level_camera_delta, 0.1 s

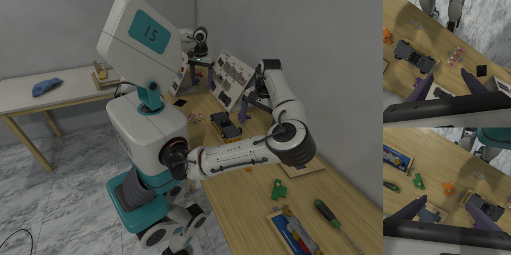R 241 526 599, 0 100 0, -61 0 79, 128. L 32 504 956, 0 100 1, -87 0 49, 88. Base. Camera 1506, -3 65 76, 100 5 0

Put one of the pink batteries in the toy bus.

R522532469500500500500 L459544499499470500460 B500500500
